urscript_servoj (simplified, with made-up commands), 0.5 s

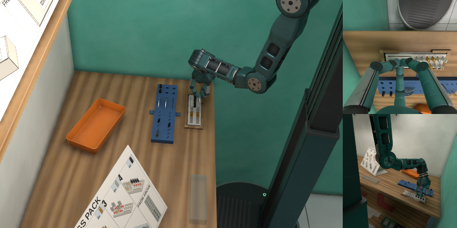R joints 26 2 85 -40 -85 -90, 327 -197 59, 1 0 -100, 38 92 0, 0, tips 0 -7 152, 6 4 152, -9 5 153. Torso joints 845. Base. Camera 266 1198 1292, 9 -71 -70, -98 -19 6
servoj([0.4486, 0.0312, 1.4840, -0.6962, -1.4885, -1.5779])
rq_move(255)
set_thumb([0.000, -0.007, 0.152])
set_index([0.006, 0.004, 0.152])
set_middle([-0.009, 0.005, 0.153])
set_torso([0.845])
set_base([0.000, 0.000, 0.0000])

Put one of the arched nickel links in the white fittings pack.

servoj([0.4468, 0.0414, 1.3994, -0.7075, -1.4347, -1.5283])
set_thumb([0.000, 0.000, 0.148])
set_index([-0.004, -0.002, 0.145])
set_middle([0.003, -0.002, 0.145])
set_base([0.000, 0.000, -0.0001])
